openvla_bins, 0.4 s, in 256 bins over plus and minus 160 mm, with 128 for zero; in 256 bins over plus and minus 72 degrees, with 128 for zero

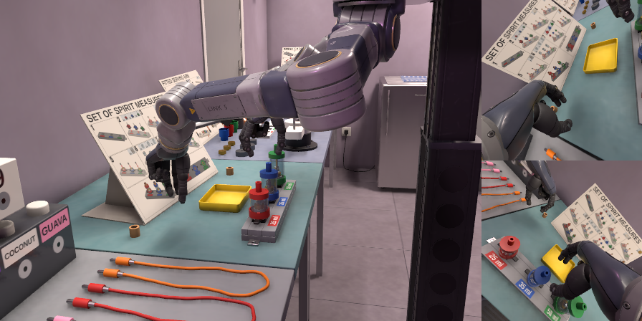R 59 -25 1108, 3 96 28, -100 3 1, 52, tips 15 13 124, 24 80 125, 7 81 125, -10 40 66, -22 39 60. L -136 70 967, 4 96 28, 44 24 -87, 36, tips 16 -21 124, 23 -72 125, 6 -72 125, -10 -41 66, -22 -39 59. Base. Camera 447, -4 -96 -28

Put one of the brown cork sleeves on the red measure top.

106 104 187 127 108 122 139 128 128 128 128 128 128 128 128 128 128 128 128 128 128 128 69 149 150 127 106 122 71 128 121 127 128 132 128 128 132 127 128 128 127 128 128 127 128 128 128
